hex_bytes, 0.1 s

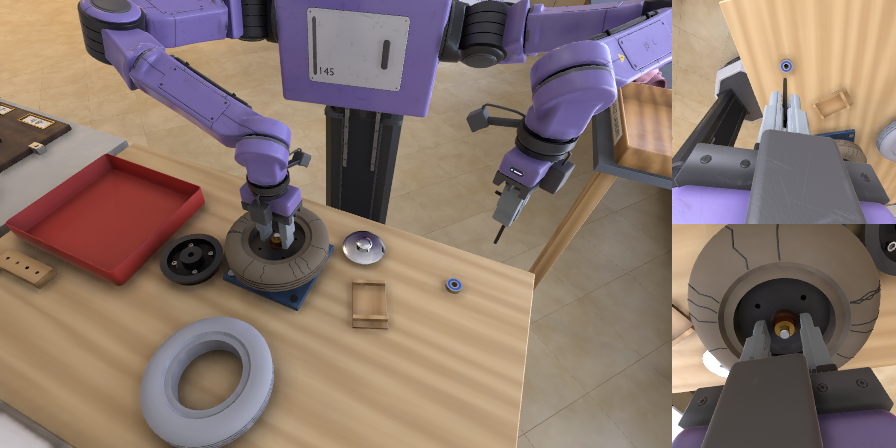R -103 548 474, 0 100 0, -91 0 41, 36. L 271 411 408, 0 100 0, -73 0 -68, 8. Base. Camera 637, 1 73 68, 100 -2 0

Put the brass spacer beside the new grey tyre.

8037FA8048008008009C9800800800800800800FFF800800800
